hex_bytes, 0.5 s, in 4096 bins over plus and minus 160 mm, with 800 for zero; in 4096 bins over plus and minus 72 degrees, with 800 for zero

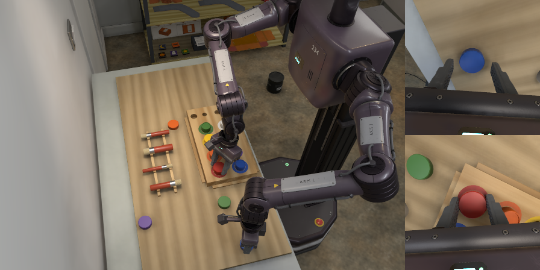R 64 1136 753, -19 96 -18, -69 0 73, 44. L 148 1153 485, 0 100 0, 13 0 99, 61. Base. Camera 1204, 0 78 62, 100 0 0

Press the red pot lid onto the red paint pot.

8167F87BD8008008007DA7F47FE85D800800800710800800800
